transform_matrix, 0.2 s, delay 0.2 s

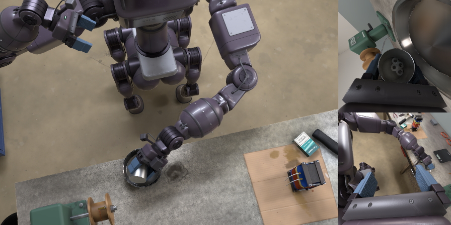R 386 -257 383, 34 77 -54, 93 -21 29, 94. L 787 -202 84, 47 -82 -34, 41 54 -73, 59. Camera 1044 -153 1338, -34 8 -94, 23 97 0
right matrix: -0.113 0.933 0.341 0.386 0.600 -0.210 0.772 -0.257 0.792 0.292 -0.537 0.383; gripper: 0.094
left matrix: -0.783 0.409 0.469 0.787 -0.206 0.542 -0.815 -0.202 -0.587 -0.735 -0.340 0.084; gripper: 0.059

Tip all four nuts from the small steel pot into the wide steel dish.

left matrix: -0.624 0.620 0.477 0.780 -0.074 0.560 -0.825 -0.201 -0.778 -0.550 -0.303 0.085; gripper: 0.045
